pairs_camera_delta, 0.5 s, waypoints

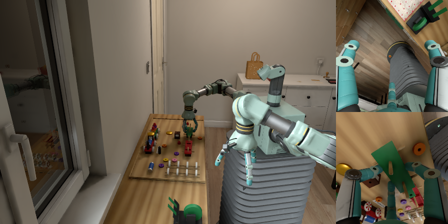R 140 126 1876, 0 95 32, 39 30 -87, 48, tips 0 -30 145, 34 20 147, -25 12 145. L 262 202 975, 0 92 39, -93 -14 35, 142, tips 0 82 147, 71 -41 147, -71 -41 147. Base. Camera 1697, 0 -92 -39

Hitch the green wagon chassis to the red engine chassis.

R: position x=+2 y=-6 z=+1 rotation rx=+3.9 ry=-0.2 rz=-0.1 grip=-14 thumb thumb_x=+0 thumb_y=+3 thumb_z=-1 index index_x=-14 index_y=-8 index_z=-4 middle middle_x=+5 middle_y=+0 middle_z=-2 | L: position x=+0 y=+0 z=+0 | base forward=+0 left=+0 turn_left=+0.0
